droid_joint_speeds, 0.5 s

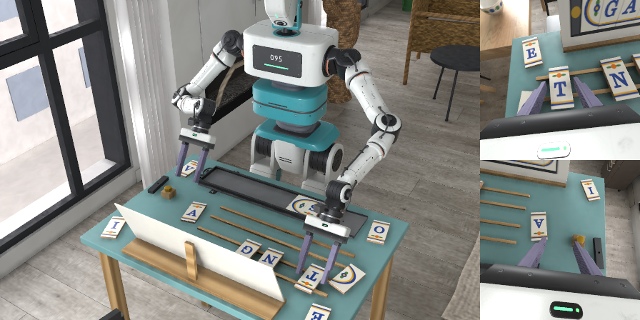R joints 33 33 -47 117 21 -91 53, 518 -163 86, 56 0 -83, 0 -100 0, 70. L joints 58 48 -71 60 64 -38 15, 689 423 26, 62 -1 -79, -2 -100 -1, 70. Torso joints 398. Base. Camera 1787 922 1168, -71 -47 -52, -54 84 -4

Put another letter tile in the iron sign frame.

[0.00, 0.00, 0.00, 0.00, 0.00, 0.00, 0.00, 0.45, 0.01, 0.01, 0.00, 0.02, -0.01, -0.02, 0.01, 0.65, 0.000, 0.000, 0.000, 0.000]
